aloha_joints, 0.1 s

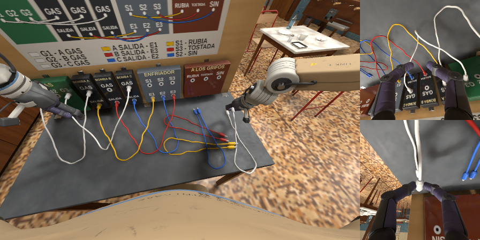R joints 101 35 -120 101 -54 -22 66, 504 -276 91, 46 -3 -89, 5 100 0, 10, tips 0 -15 145, 0 12 145. L joints 141 61 -123 128 -79 16 54, 344 365 241, 21 -3 -98, 17 98 0, 27, tips 0 22 146, 0 -21 146. Torso joints 527. Base. Head 0 54. Camera 93 1 567, 58 0 -81, 0 -100 0
[2.465, 1.071, -2.145, 2.240, -1.373, 0.271, 0.938, 0.22, 0.000, 0.022, 0.146, 0.000, -0.021, 0.146, 1.770, 0.615, -2.099, 1.769, -0.939, -0.381, 1.152, 0.08, 0.000, -0.015, 0.145, 0.000, 0.012, 0.145, 0.527, 0.000, 0.000, 0.000, -0.001, 0.944]

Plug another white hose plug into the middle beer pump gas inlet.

[2.465, 1.071, -2.145, 2.240, -1.372, 0.270, 0.938, 0.22, 0.000, 0.022, 0.146, 0.000, -0.022, 0.146, 1.851, 0.593, -2.068, 1.820, -1.020, -0.319, 1.209, 0.00, 0.000, 0.011, 0.131, 0.000, -0.023, 0.123, 0.527, 0.000, 0.000, 0.000, -0.002, 0.942]
